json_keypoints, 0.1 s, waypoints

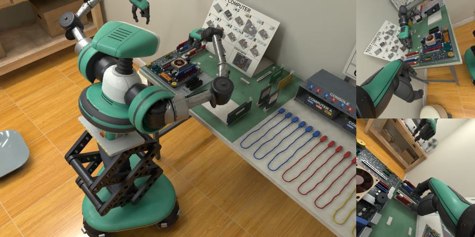R 600 96 940, 20 25 -95, -1 97 25, 16, tips 15 32 125, 24 62 126, 6 62 125, -10 40 66, -22 39 59. L 457 366 1024, 0 0 -100, -49 87 0, 28, tips 15 -17 124, 15 -77 126, 7 -43 74, -10 -40 66, -21 -39 59. Base. Camera -412 -952 1964, 43 51 -74, 76 -65 -1
{"right": {"points": [576.1, 66.9, 1053.8, 599.6, 79.2, 935.4, 599.4, 113.6, 944.3], "thumb": [14.6, 31.9, 124.8], "index": [24.1, 62.4, 125.6], "middle": [6.4, 62.4, 125.2], "ring": [-9.9, 40.1, 65.7], "little": [-21.6, 38.9, 59.3]}, "left": {"points": [457.5, 366.7, 1144.0, 445.1, 387.5, 1024.0, 468.8, 345.4, 1024.0], "thumb": [14.9, -16.8, 124.0], "index": [15.4, -76.8, 125.6], "middle": [6.7, -43.5, 74.2], "ring": [-10.0, -40.3, 65.8], "little": [-21.1, -38.9, 59.4]}, "base": [0.0, 0.0, 0.000]}

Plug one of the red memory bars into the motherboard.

{"right": {"points": [603.4, 86.6, 1025.3, 633.9, 99.9, 908.6, 633.9, 134.6, 918.2], "thumb": [14.5, 31.8, 124.8], "index": [24.0, 62.5, 125.6], "middle": [6.4, 62.5, 125.7], "ring": [-9.9, 40.0, 65.6], "little": [-21.7, 39.9, 58.0]}, "left": {"points": [457.7, 366.5, 1143.5, 445.3, 387.9, 1023.6, 469.1, 345.1, 1023.5], "thumb": [15.0, -16.3, 124.0], "index": [15.4, -77.3, 125.6], "middle": [6.7, -43.5, 74.3], "ring": [-10.0, -40.2, 65.5], "little": [-21.6, -38.9, 59.0]}, "base": [-0.1, 0.4, 0.000]}
